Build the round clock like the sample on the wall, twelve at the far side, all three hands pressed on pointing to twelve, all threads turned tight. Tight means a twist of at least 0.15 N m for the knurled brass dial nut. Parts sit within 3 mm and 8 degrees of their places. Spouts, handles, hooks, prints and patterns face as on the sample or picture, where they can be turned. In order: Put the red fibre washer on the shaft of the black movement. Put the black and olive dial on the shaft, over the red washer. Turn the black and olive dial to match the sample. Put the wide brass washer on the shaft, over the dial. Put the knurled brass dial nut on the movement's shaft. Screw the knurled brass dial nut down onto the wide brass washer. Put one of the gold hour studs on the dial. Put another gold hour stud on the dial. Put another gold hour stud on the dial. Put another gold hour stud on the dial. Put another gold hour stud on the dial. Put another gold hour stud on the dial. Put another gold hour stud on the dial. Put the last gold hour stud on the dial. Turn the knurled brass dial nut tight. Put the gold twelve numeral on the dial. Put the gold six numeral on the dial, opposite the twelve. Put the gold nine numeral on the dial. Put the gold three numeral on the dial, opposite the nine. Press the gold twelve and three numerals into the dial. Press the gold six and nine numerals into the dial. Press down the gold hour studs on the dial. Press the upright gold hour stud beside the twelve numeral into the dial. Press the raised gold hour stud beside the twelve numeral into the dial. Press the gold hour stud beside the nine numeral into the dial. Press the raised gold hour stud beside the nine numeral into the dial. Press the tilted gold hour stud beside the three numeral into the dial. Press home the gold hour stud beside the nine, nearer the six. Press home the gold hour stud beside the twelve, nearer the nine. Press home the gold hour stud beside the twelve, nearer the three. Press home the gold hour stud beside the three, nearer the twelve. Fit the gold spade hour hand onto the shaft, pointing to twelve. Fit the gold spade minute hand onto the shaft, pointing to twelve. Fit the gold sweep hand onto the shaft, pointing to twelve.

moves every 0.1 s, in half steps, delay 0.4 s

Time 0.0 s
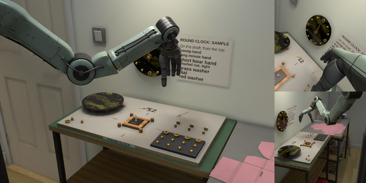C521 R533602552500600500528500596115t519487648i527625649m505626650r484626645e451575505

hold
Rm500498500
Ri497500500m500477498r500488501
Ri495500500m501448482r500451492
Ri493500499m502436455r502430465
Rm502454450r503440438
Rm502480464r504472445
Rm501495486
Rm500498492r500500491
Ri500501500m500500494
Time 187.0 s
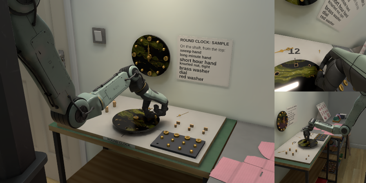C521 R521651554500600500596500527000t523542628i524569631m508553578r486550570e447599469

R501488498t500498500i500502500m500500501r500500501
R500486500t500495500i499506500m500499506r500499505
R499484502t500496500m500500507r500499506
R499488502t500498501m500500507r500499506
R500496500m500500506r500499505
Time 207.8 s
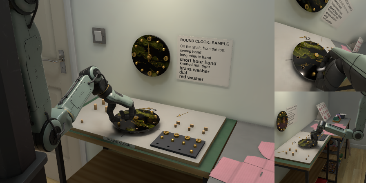C521 R489647534500600500596500527007t522538629i524575630m508553590r486548579e429606444

R576502445
R576500445
R576500445
R576500445
R575500447
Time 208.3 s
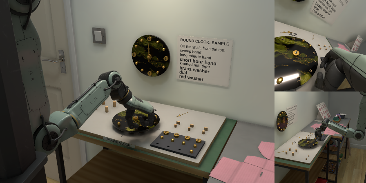C521 R508647521499600500596501527007t522538629i524575630m508553590r486548579e429606441

R575500447
R576500445
R578500446
R575500447
R567500453
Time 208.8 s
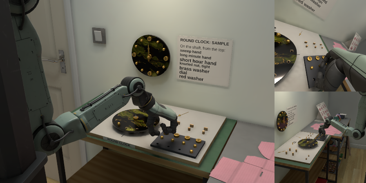C521 R529647506499600500596501527007t522538629i524575630m508553590r486548579e433606443

R555500462
R537500473
R522500483
R511498493
hold
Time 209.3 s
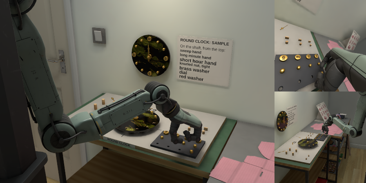C521 R548647492499600500596501527007t522538629i524575630m508553590r486548579e443604445

hold
hold
R498510499
R498520499
R500526500
R500524500
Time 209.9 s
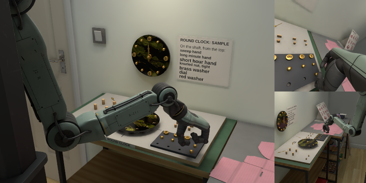C521 R551647490500600500596500527007t522538629i524575630m508553590r486548579e445604446

R500520500
R500516500
R500510500
R500506500
hold
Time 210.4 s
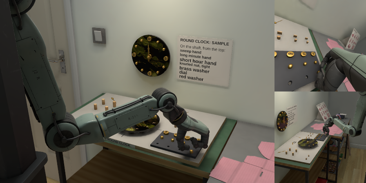C521 R551653490500600500596500527007t522538629i524575630m508553590r486548579e444604445

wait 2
Rt500503500i500497500
Rt500504500i500495500
hold
Rt500503500i500495500
Rt500503500i500495500
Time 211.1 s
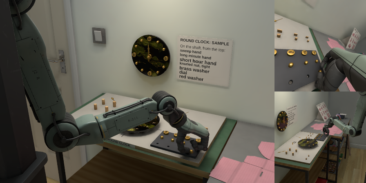C521 R551655490500600500596500527006t522538629i524575630m508553590r486548579e444604445

Ri500495500
Rt500499499i500499499
Rt501502498i501498498m500500498r500500499
Rt501503498i501497498m500499496r500500496
Rt501504498
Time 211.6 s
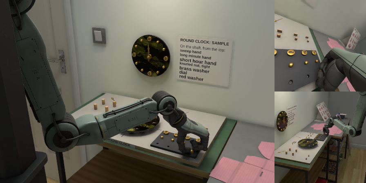C521 R551655490500600500596500527000t522542630i524568631m508553590r486548579e444604445

Rm500500496r500500496
Ri500496498m500500496r500500497
R500496500m500500496r500500497
R500490500m500500496r500501497
R497476501
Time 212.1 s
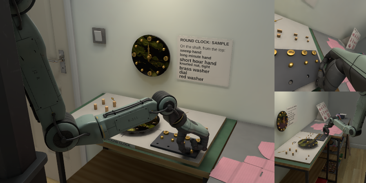C521 R551655490500600500596500527000t522542629i525568631m508552585r486548575e444604445

R496458502m500501497r500501498
R481456517
R453470540m500501498r500501498
R430488556
R423496564
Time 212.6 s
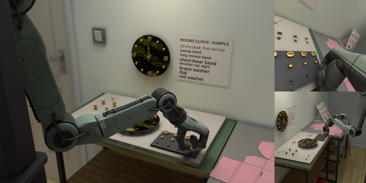C521 R551648490500600500596500527000t522542629i524568631m508553579r486550571e444604445

R423500564
R424500562
R424500562
R424502562
R424500562
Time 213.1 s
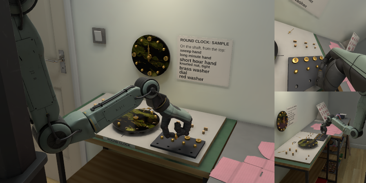C521 R534645504501600500596500527000t522542629i524568631m508553578r486550569e436605444

R424500562
R426500563
R426500563
R424500562
R424500562
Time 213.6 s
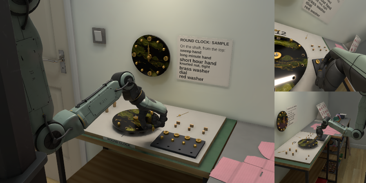C521 R510645523501600499596499527000t522542629i524568631m508553578r486550569e431606444

R426500563
R426500563
R429502558
R438500550
R454502538
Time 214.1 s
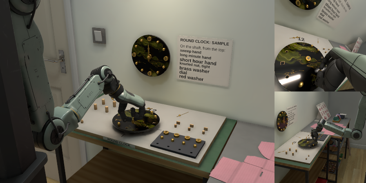C521 R492645539501600500596499527000t522542629i524568631m508553578r486550569e431605449

R472506523
R487508511
hold
R499500502
hold
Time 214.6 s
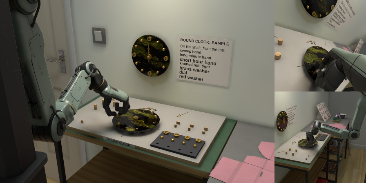C521 R477646551501600499596500527000t522542629i524568631m508553578r486550569e431604456

hold
R500506500
R502512501
R502512501
R500510500
R500508500
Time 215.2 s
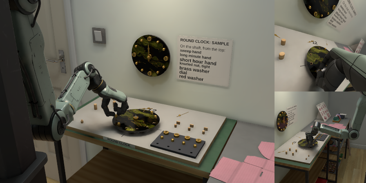C521 R476648551500600500596500527000t522542629i524568631m508553578r486550569e431604456

R500508500
R500506500
R500506500t500503499
R500508500
R500510500
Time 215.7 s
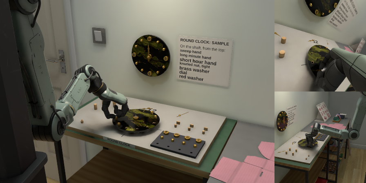C521 R477650552500600500596500527000t522542628i524568631m508553578r486550569e431604456

R500512500
R500514500
R501514498
R499512497
hold
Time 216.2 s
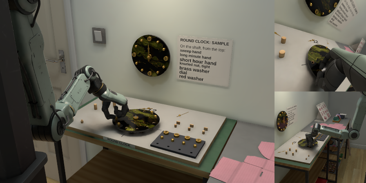C521 R477651552500600500596500527000t522541628i525568630m508553578r486550569e431604456

R500506500
hold
hold
R501496498t500503499
R501490498t500501500i500499500
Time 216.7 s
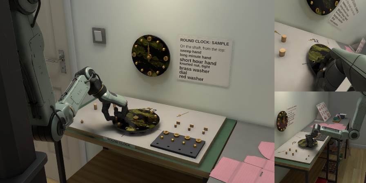C521 R477652552500600500596500527000t522541628i525567630m508553578r486550569e431604455

R500488500t500499500i500501500
R500488500
R500488500t500498500i500502500
R500488500t500498500i499503500m500500502r500499502
R500486500t500496500i499506500m500499506r500498506
R499484502t500498500m500500507r500499507
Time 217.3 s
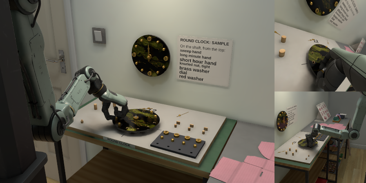C521 R477650551500600500596500527001t522541629i525568630m508553578r486550569e431604455

Rm500500507r500499507
R500498500i500502500m499500506
Rm499500503r500500503
Rm500500502
R504500498500498500500m500500501r500500501
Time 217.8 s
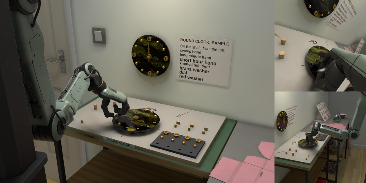C521 R477647552500600500596500527007t522537629i524574630m508553584r486549575e431604456

R514500492500492500500
R527500481500484500500m500500501
R543500470500476500500
R556500463500470500500
R563500460503466499500
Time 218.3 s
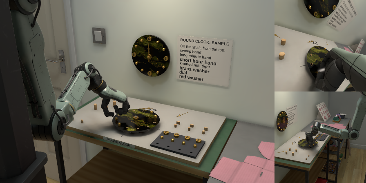C521 R477647551500600500596500529007t522537629i524575630m508553589r486549579e431604455

R564500459503464499500
R563500460501464498500
R563500460498464499500
R564500459498464499500
R564500459501464498500
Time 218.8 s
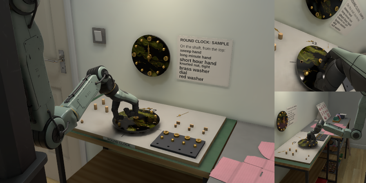C521 R491647542499600500585500553007t522537629i524575630m508553589r486548579e431606446

R562500458501466498500
R564500459500466500500
R564502459500464500500
R564500459498464499500
R563500460498464499500
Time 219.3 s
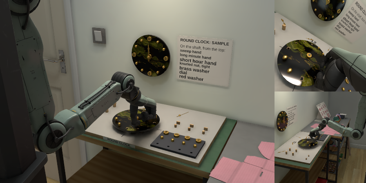C521 R508647531500600500562500579007t522537629i524575630m508553589r486548579e434605445

R563500460500464500500
R564500459500464500500
R564500459498464499500
R564500459498464499500
R563500460498464499500
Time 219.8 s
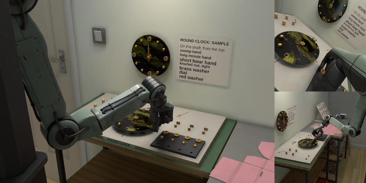C521 R526647520500600500532500595007t522537629i524575630m508553589r486548579e448603449

R563500460500464500500
R561500459500466500500
R556500463498470499500
R546500469498474499500
R530498480498482499500
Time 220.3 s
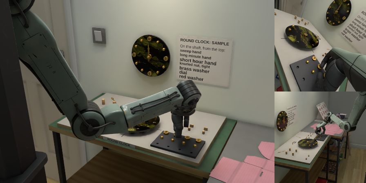C521 R543647509500600500498500600007t522537629i524575630m508553589r486548579e470595452

R519498488500490500500
R507498495500494500500
R501500498
hold
hold
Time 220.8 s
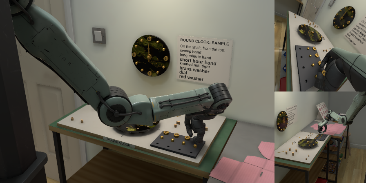C521 R556647501500600500474500597007t522537629i524575630m508553589r486548579e486586452

R500508500
R500518500
R501524498
R501524498
R500520500
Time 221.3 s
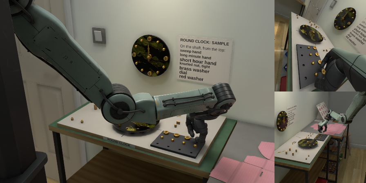C521 R556649500500600500472500596007t522537629i524575630m508553589r486548579e486586452

R500514500
R500510500
R500506500
hold
hold
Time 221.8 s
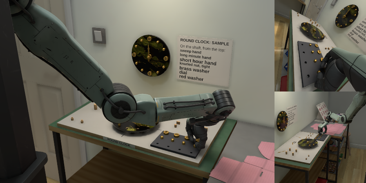C521 R556654500500600500472500596007t522537629i524575630m508553589r486548579e487585452

Rt501501500i500499500
Rt500504500i500495500
Rt500504500
Ri500495500
Rt500503500i500495500
Ri500495500
Rt500503500i500495500
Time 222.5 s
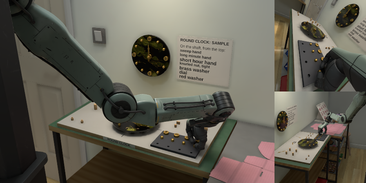C521 R556655500500600500472500596003t522540629i524572631m508553589r486548579e487585452

Rt500500499i500499499
Rt501502498i501497498m500500498r500500498
R500502500t501503497m500500496r500500496
Rt501505498i501496498
Rm500500496r500500496
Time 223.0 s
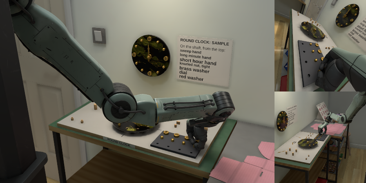C521 R556655500500600500472500596000t522542629i524568631m508553589r486548579e487585452

Rm500500496r500500497
R500494500t500504498m500500496r500500497
R499486502m500500496r500501497
R497470501
R493456505m500500497r500501498
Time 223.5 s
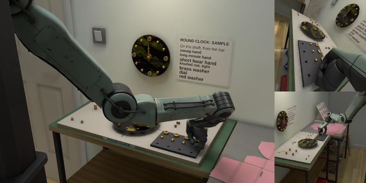C521 R557655500500600500472500596000t522542629i525567631m508553584r486549574e487585452

R471462522
R445478542m500501498r500501498
R432490553
R430496556
R428500555
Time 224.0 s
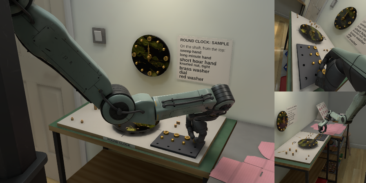C521 R554647502500600501472500596000t522542629i525567631m508553579r486550570e484588453

R429502554
R431502555
R431502555
R429500554
R431500555
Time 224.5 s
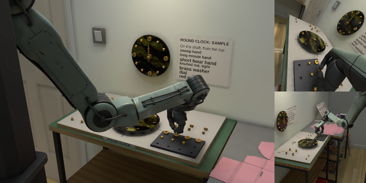C521 R535645517501600500472500596000t522542629i525567631m508554578r486551569e469595456

R438500547
R450502538
R467504525
R482508515
R491506507
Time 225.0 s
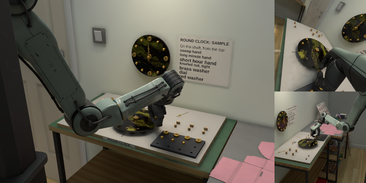C521 R516645531500600500472500596000t522542629i525567631m508554578r486551569e458599458

hold
hold
hold
R503506502
R505512503
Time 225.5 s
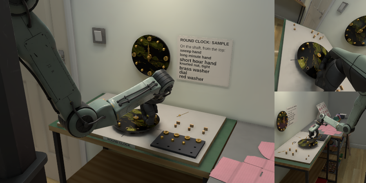C521 R511647535500600500472500596000t522542629i525567631m508554578r486551569e455600458

R503512502
R502508501
R500508500
R500508500
R500506500
R500506500
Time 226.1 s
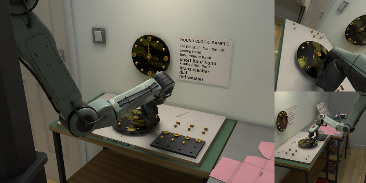C521 R512649536500600500472500596000t522542629i525567631m508554578r486551569e455600458

R500510500
R498512499
R498512499
R498512499
R498514499
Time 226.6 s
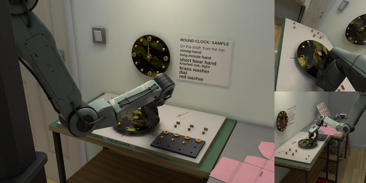C521 R512650536500600501472499596000t522542628i525567631m508554578r486551569e455600458

hold
R498514499
hold
hold
R498506499t501502500i500498500
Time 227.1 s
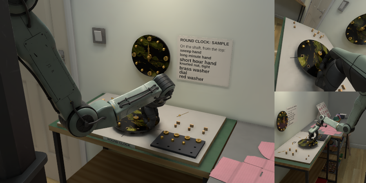C521 R512651536500600501472499596000t522541628i525567630m508554578r486551569e455600458

R498500499t501500500i500499500
R498496499t500499500i500501500
R498494499
R500492500t500498500i500502500
R500488500t500496500i499506500m500499504r500499504
R500484500i499506500m500500507r500499506
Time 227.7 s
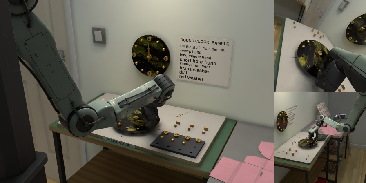C521 R512650536500600500472500596001t522541628i525567630m508554578r486551569e455600458

R500484500t500499501m500500507r500498508
Rm500500507r500499506
Rm500499505r500499504
R500500500i500501501r500500502
Rm500500502
